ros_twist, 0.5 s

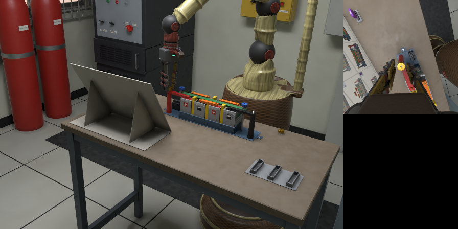R 433 -317 141, 0 -1 -100, -90 44 0, 34. Base. Camera 1799 413 713, -80 -42 -42, -47 88 2

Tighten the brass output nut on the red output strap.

twist: {linear: {x: -0.001, y: 0.000, z: 0.000}, angular: {x: 0.00, y: 0.03, z: 2.08}}
gripper: {position: 0.034}
cmd_vel: {linear: {x: 0.000, y: 0.000}, angular: {z: 0.000}}
